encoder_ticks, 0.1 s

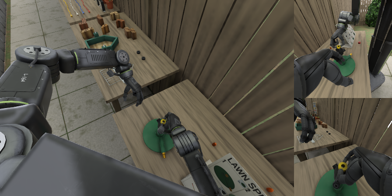R joints -5 12 -42 118 -8 -59 63, 386 39 182, 8 53 -85, 99 -10 3, 11, tips 15 22 91, 14 55 92, 5 37 56, -8 35 50, -18 34 45. L joints 74 47 -103 77 132 -76 -68, 420 209 225, -51 4 -86, 8 100 0, 53, tips 13 -6 105, 20 -72 105, 5 -72 105, -8 -34 55, -18 -33 50. Torso joints 912. Base. Camera 120 25 769, 52 18 -83, 33 -94 0
1994,2186,1570,3395,1953,1371,2768,11,15,22,91,14,55,92,5,37,56,-8,35,50,-18,34,45,2891,2578,878,2921,3554,1179,1270,53,13,-6,105,20,-72,105,5,-72,105,-8,-34,55,-18,-33,50,912,0,0,2048

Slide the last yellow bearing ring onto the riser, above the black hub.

1986,2188,1571,3369,1945,1409,2773,9,15,23,90,15,52,91,5,37,56,-8,34,50,-17,34,45,2891,2578,878,2921,3554,1179,1270,53,14,-6,105,20,-73,105,5,-72,105,-8,-34,55,-17,-33,50,912,0,0,2048
